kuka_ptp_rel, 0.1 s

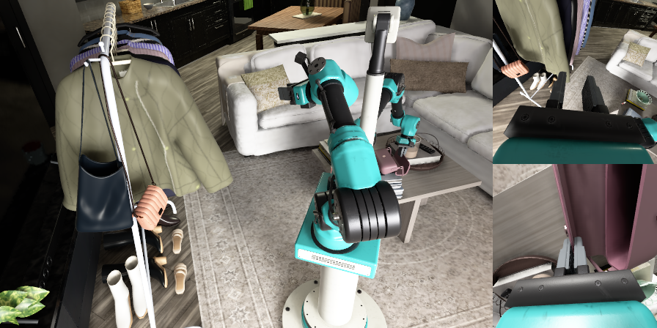R joints 104 53 77 9 47 -45, -199 -800 207, 9 26 -96, 90 39 19, 4. L joints -66 -35 125 120 -51 50, 209 135 941, 87 -40 -27, -42 -91 -1, 29. Camera -84 1087 1360, 35 -75 -56, -92 -38 -7

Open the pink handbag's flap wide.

R: PTP_REL {A1 -0.19, A2 0.29, A3 -0.09, A4 1.22, A5 0.92, A6 -0.94}
R: GRIP(0.0)
